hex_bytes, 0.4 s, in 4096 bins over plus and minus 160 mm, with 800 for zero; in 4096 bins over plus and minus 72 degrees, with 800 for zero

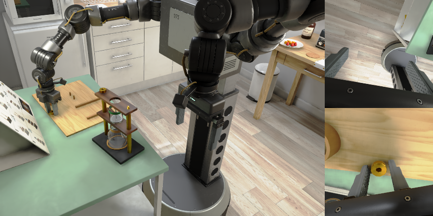R -498 797 1086, 1 100 0, 88 -1 -47, 36. L 104 440 537, 0 100 0, -61 0 80, 110. Base. Camera 820, 3 57 82, 100 -5 0

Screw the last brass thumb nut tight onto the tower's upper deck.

7FE800805800800800FF1800800800800800800000800800800
